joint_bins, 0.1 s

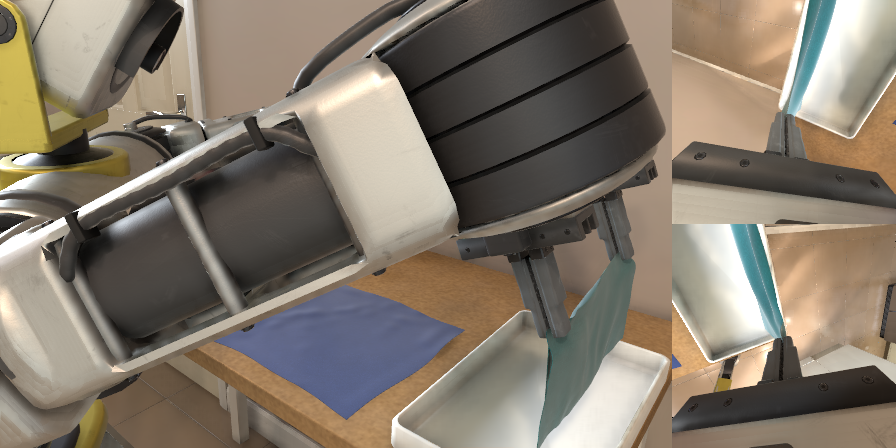R joints 119 16 -105 95 -83 95 31, 461 -75 183, 28 -29 -91, 63 -66 41, 2. L joints 101 19 -88 56 99 -77 -99, 626 83 182, 27 -29 -92, -63 66 -40, 2. Torso joints 333. Base. Camera 224 -480 426, 10 94 -33, 99 -11 0

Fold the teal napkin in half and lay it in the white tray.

126 130 125 129 124 126 129 1 125 121 129 117 127 130 121 0 128 128 128 128
